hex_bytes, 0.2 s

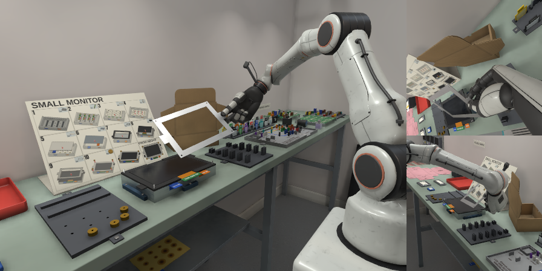R 80 161 958, -63 24 -73, -34 76 55, 0, tips 21 59 176, 33 76 178, 7 75 177, -15 61 80, -31 60 73. Base. Camera 339, 0 25 97, 100 2 0

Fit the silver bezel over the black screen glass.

85A799A438627B3A99FFF800800800800800800800800800800800800800800800800800800
